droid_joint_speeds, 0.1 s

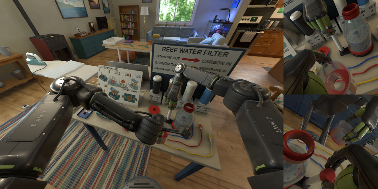R joints 90 27 -100 54 126 -104 -123, 497 -202 175, 1 1 -100, -88 47 0, 25, tips 15 27 124, 25 66 126, 6 67 125, -10 40 63, -21 39 57. L joints 92 8 -100 126 47 -83 112, 327 -101 179, -3 -16 -99, -97 24 -1, 84, tips 15 1 124, 24 -98 126, 6 -98 125, -10 -43 56, -22 -42 51. Torso joints 450. Base. Head 0 42. Camera 96 -12 627, 75 0 -66, 0 -100 -1

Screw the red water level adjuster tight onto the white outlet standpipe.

[-0.05, 0.38, 0.14, 0.39, 0.15, 0.56, 0.94, 0.90, 0.000, 0.000, 0.000, -0.005, 0.014, 0.007, 0.000, 0.000, 0.000, 0.000, 0.000, 0.000, -0.006, 0.001, -0.026, 0.00, 0.00, 0.00, 0.00, 0.00, 0.00, 0.00, 0.28, 0.000, 0.000, 0.000, 0.000, 0.000, 0.000, 0.000, 0.000, 0.000, 0.000, 0.000, 0.000, 0.000, 0.000, 0.000, 0.000, 0.000, 0.000, 0.00, 0.00, 0.00]
